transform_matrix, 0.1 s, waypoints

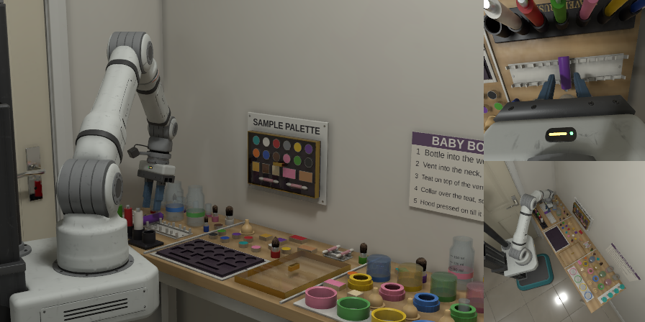R 384 467 62, -21 -6 -98, -28 96 0, 37. Base. Camera -371 -1378 613, 48 85 -21, 87 -50 0
matrix: -0.938 -0.278 -0.208 0.384 -0.270 0.961 -0.064 0.467 0.217 -0.004 -0.976 0.062; gripper: 0.037
base: 0.000 0.000 0.000

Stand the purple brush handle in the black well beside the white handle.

matrix: -0.928 -0.280 -0.248 0.385 -0.271 0.960 -0.069 0.469 0.257 0.003 -0.966 0.056
base: -0.001 0.000 0.001
